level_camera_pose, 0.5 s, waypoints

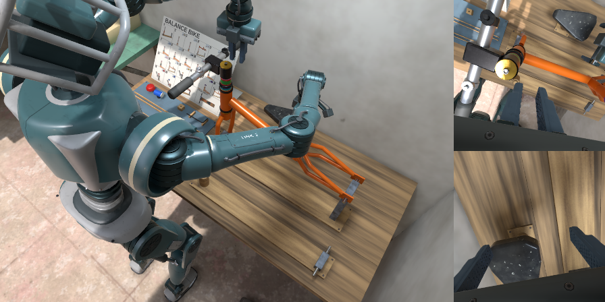R 269 905 750, 0 100 -1, -60 -1 -80, 110. L 32 613 764, -1 100 0, 89 0 -46, 20. Base. Camera 1106, 0 82 57, 100 0 0
R567726438500600499440499420110 L508653441499600500589500454020 B500500500

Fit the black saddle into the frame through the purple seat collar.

R561729454500600499441499420110
